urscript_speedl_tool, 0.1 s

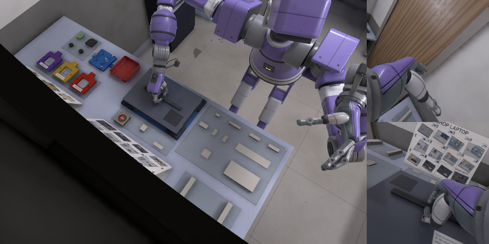R -132 1047 646, 20 97 -16, -56 -2 -83, 4, tips 18 33 107, 18 59 108, 7 45 63, -10 43 56. L 303 587 229, -91 25 -32, -34 -5 94, 96, tips 15 12 123, 21 -106 124, 4 -106 125, -13 -107 122. Base. Camera 1089, -3 90 44, 100 3 0

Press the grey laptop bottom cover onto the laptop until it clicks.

speedl(in_tool([0.001, -0.002, 0.018, -0.11, 0.03, -0.02]), a=5) # right
rq_move(255) # right
set_thumb([0.000, 0.000, 0.000]) # right
set_index([0.000, 0.000, 0.000]) # right
set_middle([0.000, 0.000, 0.000]) # right
set_ring([0.000, 0.000, 0.000]) # right
speedl(in_tool([0.000, 0.000, 0.000, 0.00, 0.00, 0.00]), a=5) # left
rq_move(0) # left
set_thumb([0.000, 0.000, 0.000]) # left
set_index([0.000, 0.000, 0.000]) # left
set_middle([0.000, 0.000, 0.000]) # left
set_ring([0.000, 0.000, 0.000]) # left
set_base([0.000, 0.000, 0.00])
